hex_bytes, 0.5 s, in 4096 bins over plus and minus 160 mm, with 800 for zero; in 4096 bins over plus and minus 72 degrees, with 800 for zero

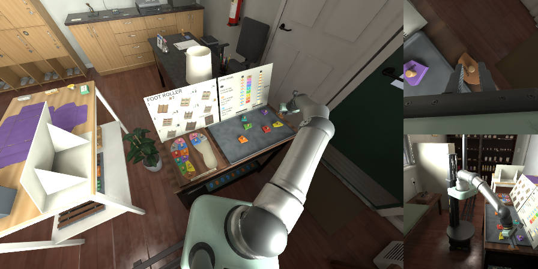R 581 698 705, 8 88 47, 99 0 -17, 25. Base. Head 10 54. Camera 733, 0 81 59, 100 0 0

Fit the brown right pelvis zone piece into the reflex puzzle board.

7E8804834800800800FF8800800800800800
